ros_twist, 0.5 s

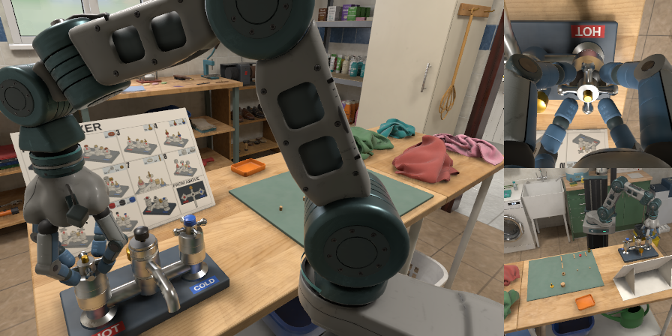R 358 455 143, 0 0 -100, 44 90 0, 42, tips 0 -31 157, 30 0 157, 0 30 157, -30 0 157. Base. Camera -80 326 478, 87 -28 -41, -30 -95 2

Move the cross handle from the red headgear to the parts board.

twist: {linear: {x: 0.000, y: 0.000, z: 0.000}, angular: {x: 0.00, y: 0.00, z: 0.00}}
gripper: {position: 0.031}
thumb: {thumb_x: 0.000, thumb_y: 0.013, thumb_z: 0.000}
index: {index_x: -0.014, index_y: 0.000, index_z: 0.001}
middle: {middle_x: 0.000, middle_y: -0.013, middle_z: 0.000}
ring: {ring_x: 0.014, ring_y: 0.000, ring_z: 0.000}
cmd_vel: {linear: {x: 0.000, y: 0.000}, angular: {z: 0.000}}
